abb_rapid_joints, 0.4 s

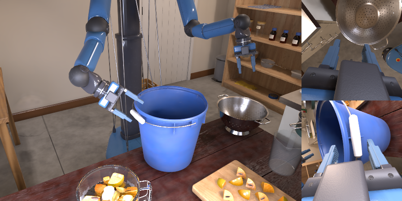R joints 33 37 41 57 -82 -31, 650 -362 250, 48 68 -55, 2 -64 -77, 67. L joints 5 21 90 0 -91 -53, 629 262 285, 34 3 -94, -70 -66 -27, 52. Torso joints 820. Camera 1322 -704 684, -76 46 -46, 52 86 1
T_ROB_R: MoveAbsJ [32.8,37.0,41.1,57.2,-81.5,-31.5], vmax, fine, tool0;
T_ROB_R: g_MoveTo 67.2;
T_ROB_L: MoveAbsJ [4.9,20.9,89.7,0.2,-90.7,-53.3], vmax, fine, tool0;
T_ROB_L: g_MoveTo 51.5;
Set_torso [819.8];

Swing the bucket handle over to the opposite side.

T_ROB_R: MoveAbsJ [31.5,36.3,45.8,56.8,-83.0,-27.6], vmax, fine, tool0;
